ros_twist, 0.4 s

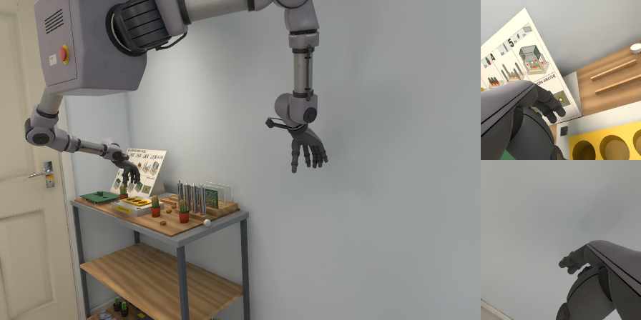R 487 -386 280, 0 0 -100, 100 0 0, 96, tips 15 -12 123, 26 105 124, 5 106 125, -16 106 122, -40 102 103. L 378 538 136, 0 0 -100, -93 -36 0, 65, tips 15 -6 125, 24 -86 125, 5 -86 125, -14 -85 122, -35 -81 111. Base. Camera -399 -882 453, 75 65 -14, 65 -76 -4

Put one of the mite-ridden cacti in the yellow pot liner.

right_twist: {linear: {x: 0.000, y: 0.000, z: 0.000}, angular: {x: 0.00, y: 0.00, z: 0.00}}
right_gripper: {position: 0.096}
right_thumb: {thumb_x: 0.000, thumb_y: 0.000, thumb_z: 0.000}
right_index: {index_x: 0.000, index_y: 0.000, index_z: 0.000}
right_middle: {middle_x: 0.000, middle_y: 0.000, middle_z: 0.000}
right_ring: {ring_x: 0.000, ring_y: 0.000, ring_z: 0.000}
right_little: {little_x: 0.000, little_y: 0.000, little_z: 0.000}
left_twist: {linear: {x: 0.020, y: 0.199, z: 0.017}, angular: {x: 0.01, y: 0.01, z: 1.13}}
left_gripper: {position: 0.060}
left_thumb: {thumb_x: 0.000, thumb_y: 0.003, thumb_z: 0.000}
left_index: {index_x: -0.001, index_y: 0.004, index_z: 0.000}
left_middle: {middle_x: 0.000, middle_y: 0.002, middle_z: 0.000}
left_ring: {ring_x: 0.000, ring_y: 0.000, ring_z: 0.000}
left_little: {little_x: -0.001, little_y: 0.002, little_z: 0.000}
cmd_vel: {linear: {x: 0.000, y: 0.000}, angular: {z: 0.000}}
